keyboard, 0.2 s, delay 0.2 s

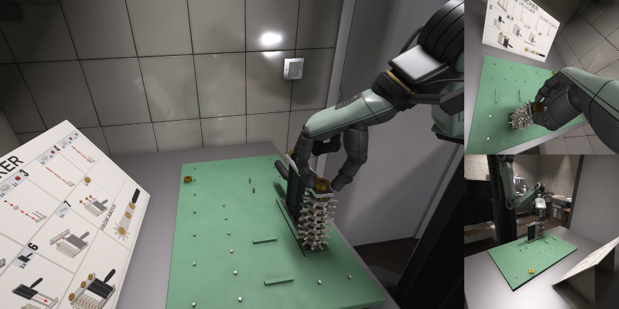R 160 232 337, 0 100 0, -89 0 46, 25, tips 20 34 148, 31 77 150, 8 77 149, -13 52 67. Base. Camera 422, -2 46 89, 100 4 0

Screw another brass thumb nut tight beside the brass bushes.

> r1 q16 z3 ring 0 -2 6
